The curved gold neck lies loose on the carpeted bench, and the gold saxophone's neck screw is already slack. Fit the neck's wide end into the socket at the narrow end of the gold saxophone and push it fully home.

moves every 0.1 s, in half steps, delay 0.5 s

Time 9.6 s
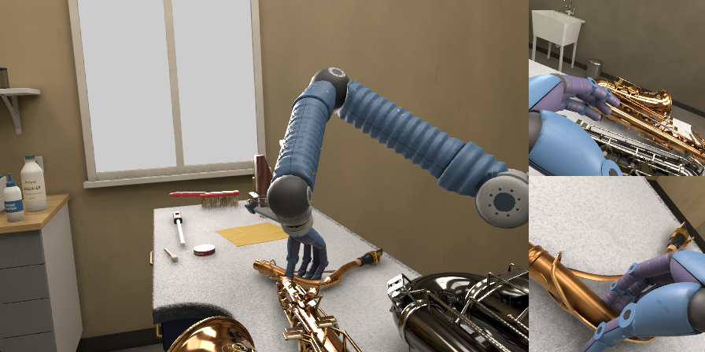C509 R511599493476597507568511573042t515511644i523566642m506569641r490574636e546492572 L630517379431549554563504577116t515527639i523389642m506389642r489389637e752584326

Rm500500501
Rt501516501i499491497m500498499r500499501
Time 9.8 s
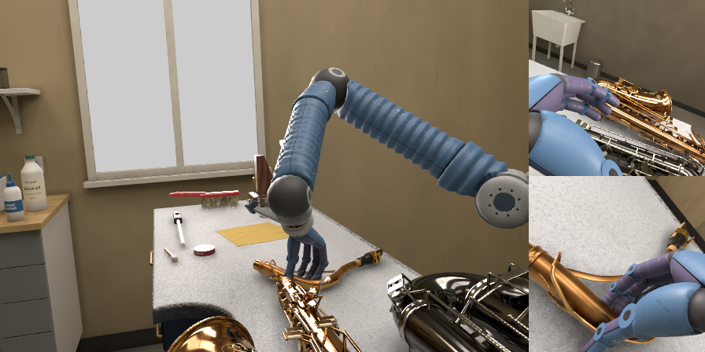C509 R511599493476597507568511573040t515510644i523564643m506567641r490574636e546492572 L631517380431549554563504577116t515527639i523389642m506389642r489389637e752584326

Rt501532501i498483495m499494498r500497500
Rt502543498i497479492m499490496r500495500
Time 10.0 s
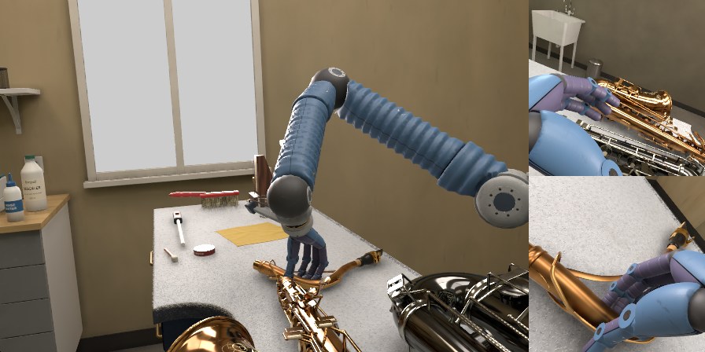C509 R511599493476597507568511573040t515510644i523566642m506565641r490574636e546492572 L631517379431549554563504577116t515527639i523389642m506389642r489389637e752584326

Ri497479492m499489496
Rt503539496i497476490m500486495r500494499
R500490500
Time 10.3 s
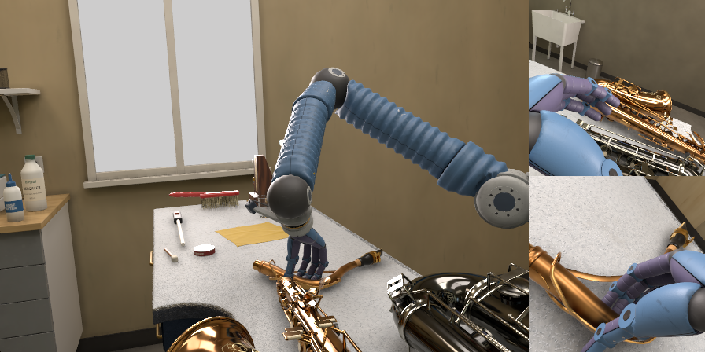C509 R511599493476597507568511573039t515510644i523565642m506564642r490574636e546492572 L631517380431549554563504577116t515527639i523389642m506389642r489389637e752584326

R500470500t504538497
R502446499
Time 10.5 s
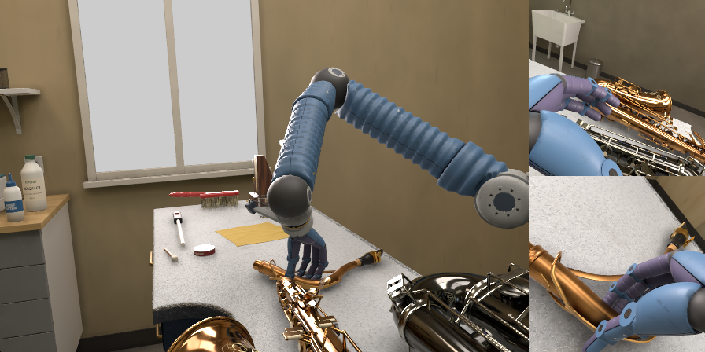C509 R511599493476597507568511573035t515515645i523564642m506564641r490574636e546492572 L631517379431549554563504577116t515527639i523389642m506389642r489389637e752584326

R504432501t503534498i498477491m499487495
R505436503t501523499i499481493m499489496r499495500
R503448501t501527498i498478492m500488495
